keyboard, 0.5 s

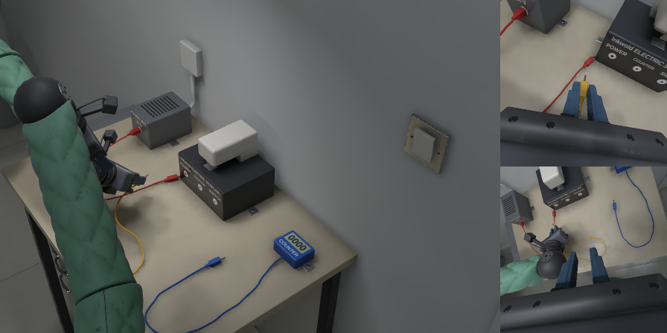R -275 753 917, 27 88 39, 55 19 -81, 21. L -269 1003 1151, 44 66 61, 81 -1 -58, 13. Camera 1082, 0 64 77, 100 -1 0

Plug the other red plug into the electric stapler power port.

R> a15 f69 w83 k2 e7 l12 L> a71 r29 w70 e10 x13
